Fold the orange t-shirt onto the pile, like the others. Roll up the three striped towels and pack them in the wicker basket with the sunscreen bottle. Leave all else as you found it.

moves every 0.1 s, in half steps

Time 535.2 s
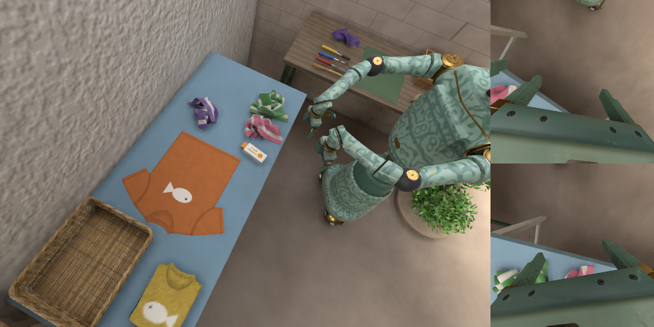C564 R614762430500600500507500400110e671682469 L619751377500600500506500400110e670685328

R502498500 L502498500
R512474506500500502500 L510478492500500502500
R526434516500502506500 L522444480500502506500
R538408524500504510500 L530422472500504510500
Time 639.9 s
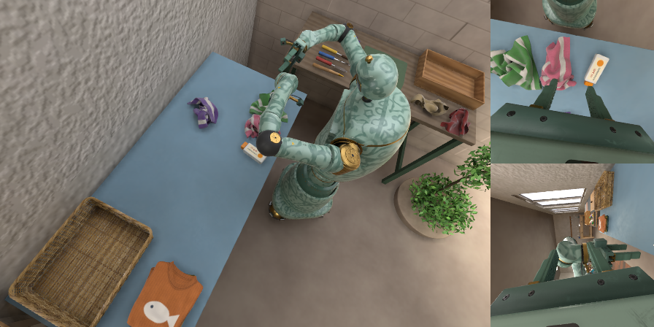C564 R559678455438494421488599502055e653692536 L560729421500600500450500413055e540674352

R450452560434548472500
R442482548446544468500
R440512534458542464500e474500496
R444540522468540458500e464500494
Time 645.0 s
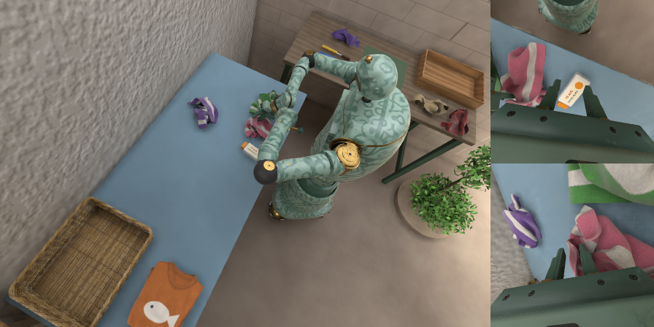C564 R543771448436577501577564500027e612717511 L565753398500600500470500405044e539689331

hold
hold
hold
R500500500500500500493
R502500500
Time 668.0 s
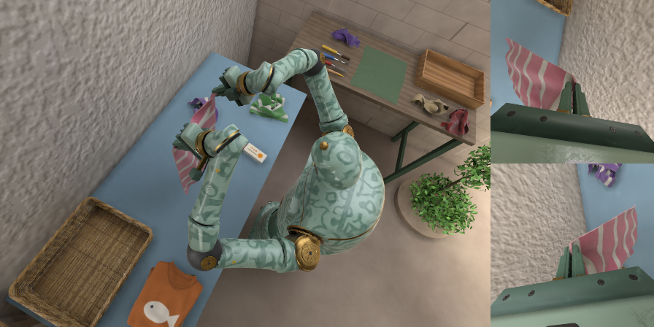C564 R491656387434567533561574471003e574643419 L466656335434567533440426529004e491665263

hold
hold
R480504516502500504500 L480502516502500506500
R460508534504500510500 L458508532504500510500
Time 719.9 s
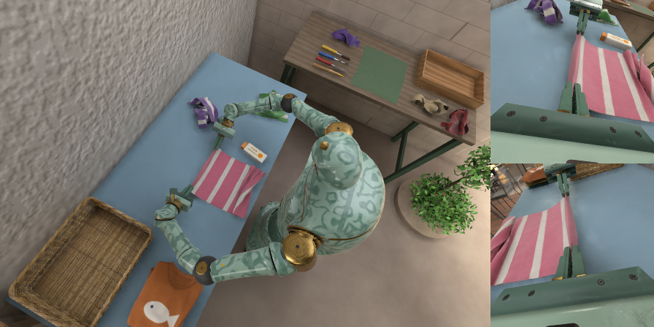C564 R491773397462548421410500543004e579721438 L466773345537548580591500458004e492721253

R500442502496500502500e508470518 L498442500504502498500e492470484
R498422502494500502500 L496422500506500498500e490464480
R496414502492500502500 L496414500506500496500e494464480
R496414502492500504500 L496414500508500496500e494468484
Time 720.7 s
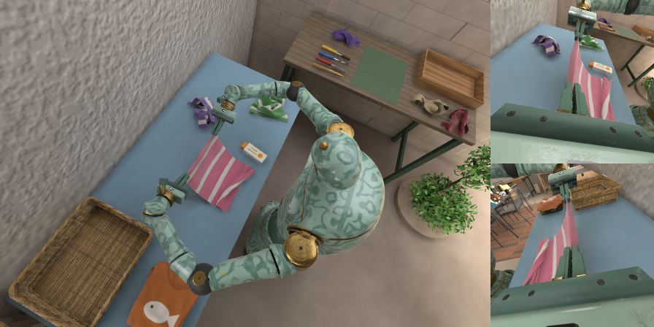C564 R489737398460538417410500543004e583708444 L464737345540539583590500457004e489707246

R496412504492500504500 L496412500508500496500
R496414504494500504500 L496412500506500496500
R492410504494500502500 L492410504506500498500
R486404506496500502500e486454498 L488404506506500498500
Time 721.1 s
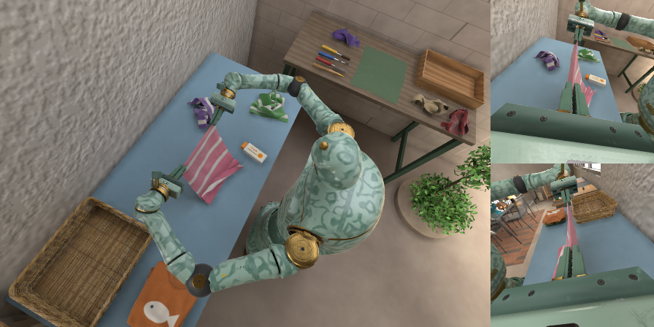C564 R487717399460534415410501543004e583701445 L462717346540534585590500457004e488701246

R484400508496500502500 L486402508504500498500
R484400508496500502500 L484398508504500498500e494452522
R484400508494500502500 L484400508504500498500e496452524
R484400508494500502500 L486400508506500498500e496454528
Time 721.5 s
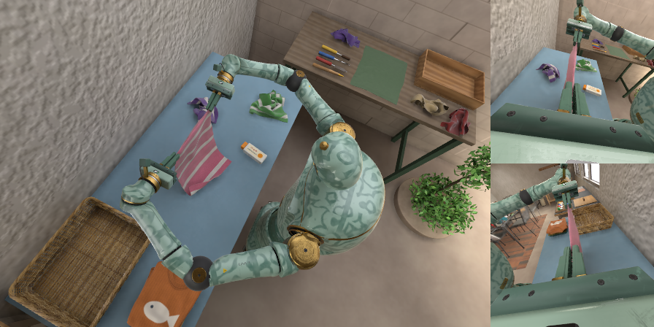C564 R483695401459530414410501543004e578691443 L458695348541530586590500457004e487691250

R484402506496500502500 L486402506
R484400506496502504500 L486400506504500498500
R486400508496502504500 L486400508504500498500
R486408508496500502500 L486408508504500498500
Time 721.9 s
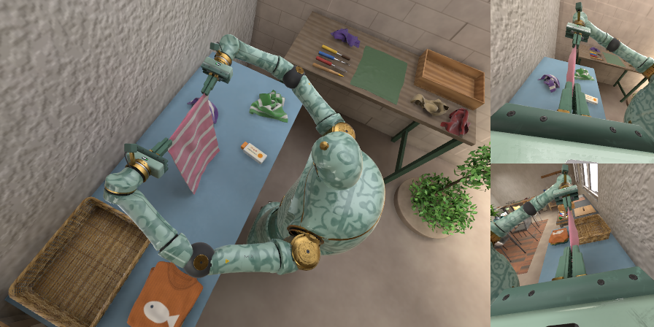C564 R480673403459527413410500543004e572681438 L455673350542527587590500457004e487680259

R492444504 L492444504
R498480500 L498480500
L500498500502500500500
L502498500
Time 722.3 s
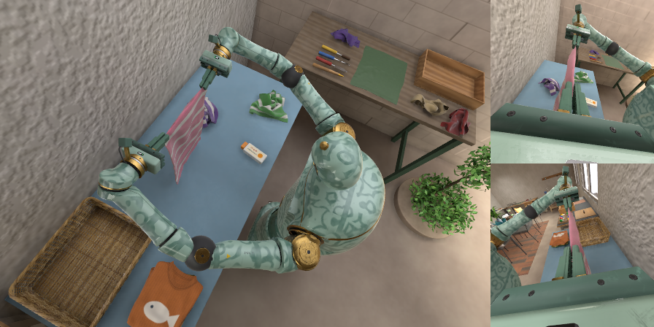C564 R479668403459526413410500543004e569677435 L454669350542526587590500457004e487677263

hold
hold
hold
hold
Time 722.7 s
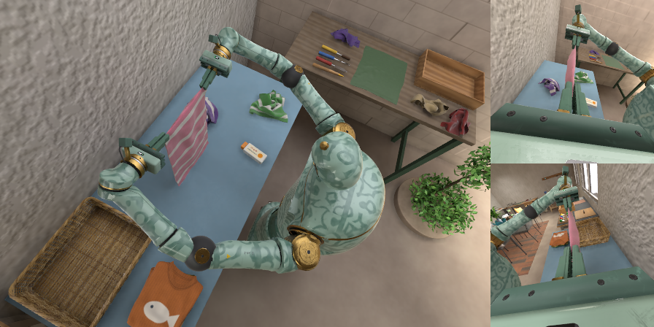C564 R479669403459526413410500543004e569677435 L454669350542526587590500457004e487677263

hold
hold
hold
hold
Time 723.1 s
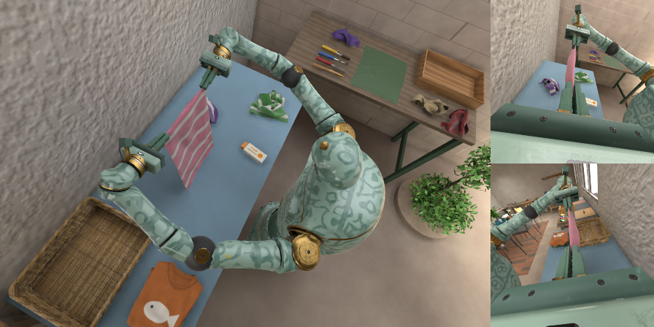C564 R479669403459526413410500543004e569677435 L454669350542526587590500457004e487677263

hold
hold
hold
hold
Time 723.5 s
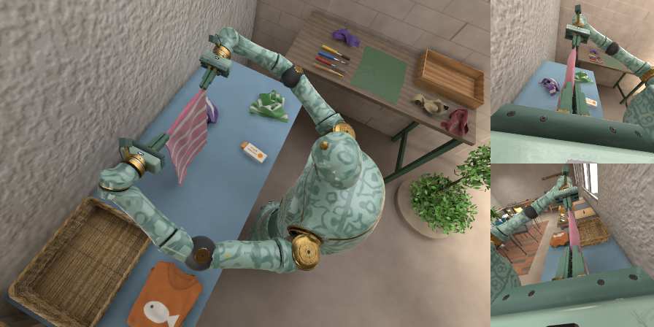C564 R479669403459526413410500543004e569677435 L454669350542526587590500457004e487677263

hold
hold
hold
hold
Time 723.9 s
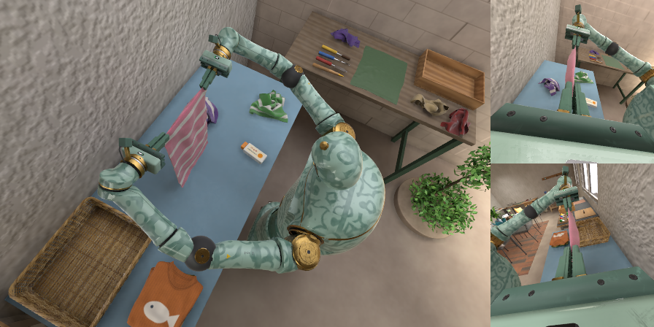C564 R479669403459526413410500543004e569677435 L454669350542526587590500457004e487677263

hold
hold
hold
hold
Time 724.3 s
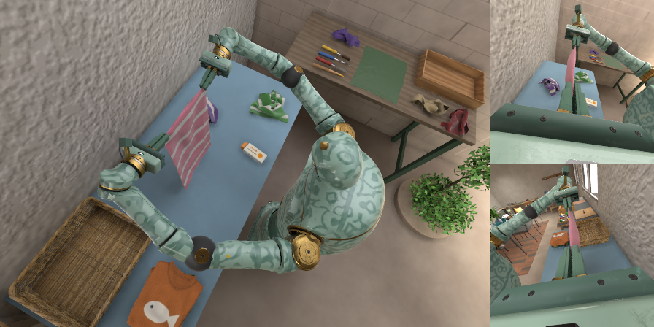C564 R479669403459526413410500543004e569677435 L454669350542526587590500457004e487677263

hold
hold
hold
hold
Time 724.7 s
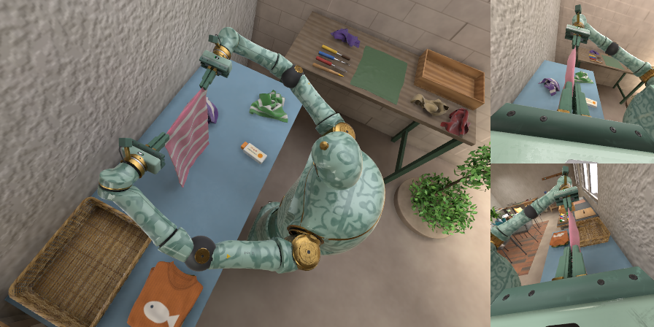C564 R479669403459526413410500543004e569677435 L454669350542526587590500457004e487677263

hold
hold
hold
hold
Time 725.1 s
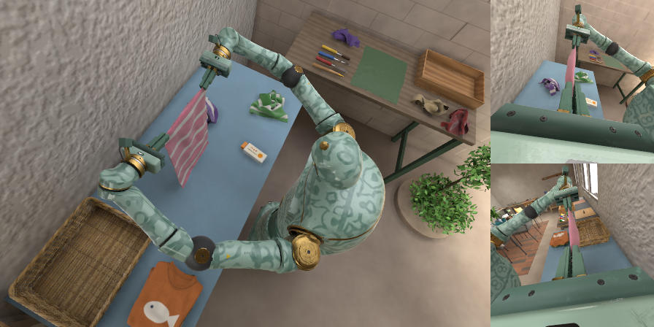C564 R479669403459526413410500543004e569677435 L454669350542526587590500457004e487677263

hold
hold
hold
hold
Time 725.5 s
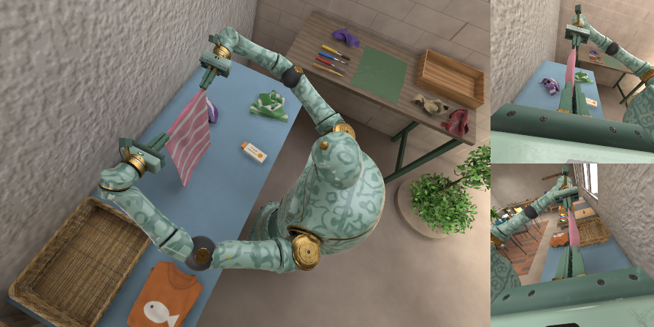C564 R479669403459526413410500543004e569677435 L454669350542526587590500457004e487677263

hold
hold
hold
hold
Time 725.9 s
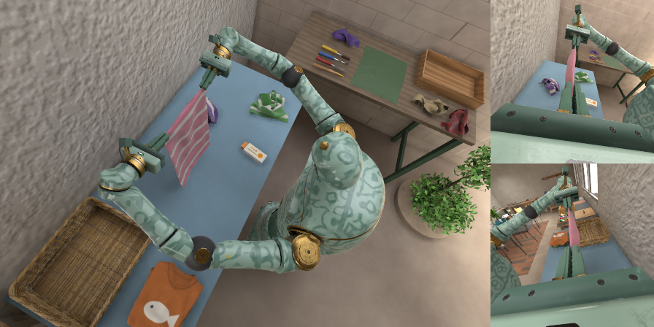C564 R479669403459526413410500543004e569677435 L454669350542526587590500457004e487677263

hold
hold
hold
hold
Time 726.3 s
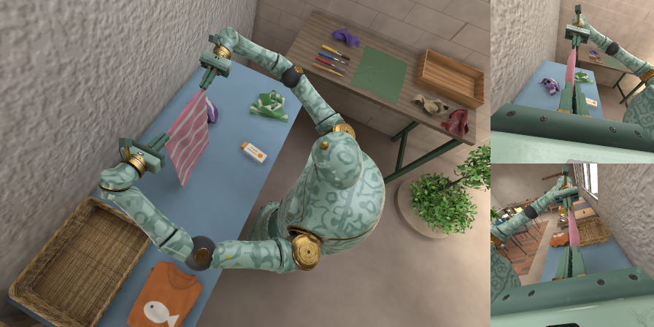C564 R479669403459526413410500543004e569677435 L454669350542526587590500457004e487677263

hold
hold
hold
hold
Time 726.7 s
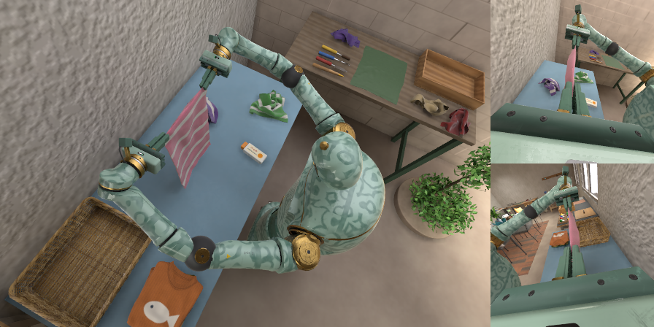C564 R479669403459526413410500543004e569677435 L454669350542526587590500457004e487677263

hold
hold
hold
hold
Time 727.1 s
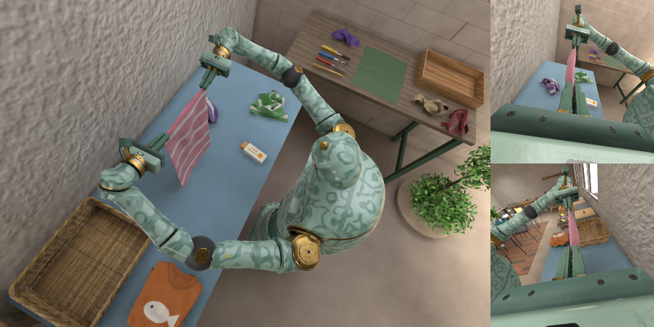C564 R479669403459526413410500543004e569677435 L454669350542526587590500457004e487677263

hold
hold
hold
hold
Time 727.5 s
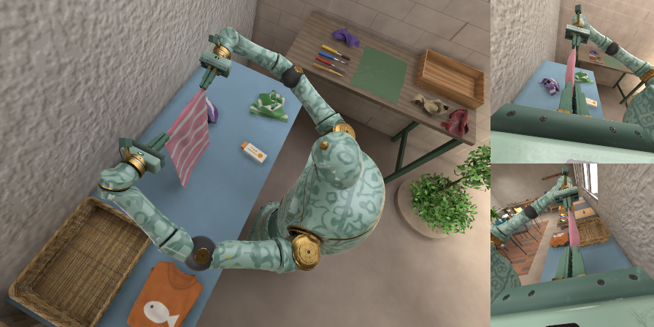C564 R479669403459526413410500543004e569677435 L454669350542526587590500457004e487677263

hold
hold
hold
hold
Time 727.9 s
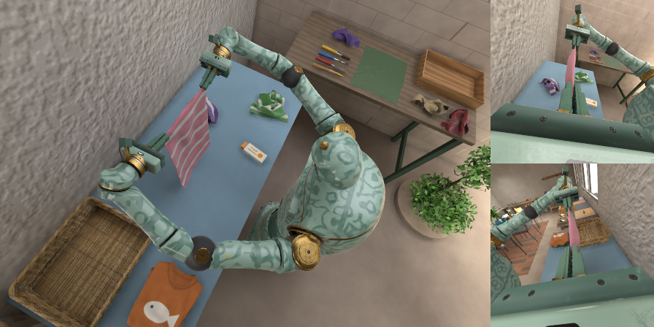C564 R479669403459526413410500543004e569677435 L454669350542526587590500457004e487677263

hold
hold
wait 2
B501502500
B504511500
